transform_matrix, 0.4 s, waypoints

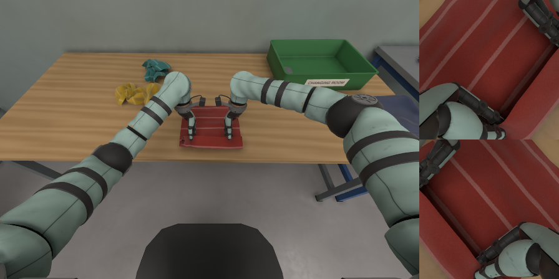R 494 -75 25, -76 2 -65, 65 13 -75, 0, tips 12 32 106, 21 42 106, 1 44 108. L 495 72 24, -75 -1 -66, -65 12 75, 0, tips 15 -33 105, 23 -41 105, 3 -38 105. Base. Head 0 48. Camera 149 0 534, 55 0 -84, 0 -100 0
right matrix: -0.069 0.651 -0.756 0.494 0.992 0.125 0.017 -0.075 0.106 -0.749 -0.654 0.025; gripper: 0.000; thumb: 0.012 0.032 0.106; index: 0.021 0.042 0.106; middle: 0.001 0.044 0.108
left matrix: -0.073 -0.653 -0.754 0.495 -0.993 0.122 -0.009 0.072 0.098 0.748 -0.657 0.024; gripper: 0.000; thumb: 0.015 -0.033 0.105; index: 0.023 -0.041 0.105; middle: 0.003 -0.038 0.105
base: 0.000 0.000 0.000
head: -0.001 0.839

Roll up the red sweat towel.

right matrix: -0.071 0.616 -0.785 0.496 0.991 0.132 0.014 -0.075 0.112 -0.777 -0.620 0.021; thumb: 0.015 0.059 0.097; index: 0.016 0.029 0.099; middle: 0.004 0.032 0.102
left matrix: -0.076 -0.615 -0.785 0.497 -0.992 0.128 -0.004 0.072 0.103 0.778 -0.619 0.020; thumb: 0.015 -0.053 0.097; index: 0.016 -0.029 0.100; middle: 0.004 -0.034 0.102
head: -0.002 0.839
